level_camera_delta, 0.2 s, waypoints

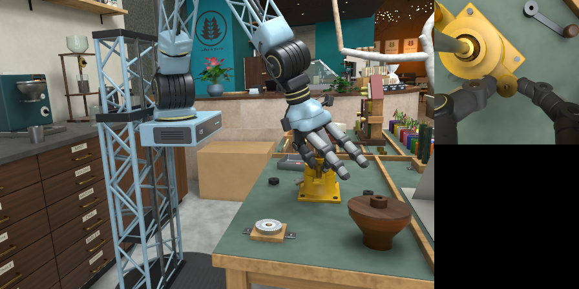R 250 242 812, 30 95 8, 40 -5 -91, 21, tips 0 -23 175, 30 122 160, 0 21 177, -30 121 159. Camera 349, -1 21 98, 100 6 0

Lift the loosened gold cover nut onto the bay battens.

R501501499500448500484t500518493i500491507m500472488r500492506
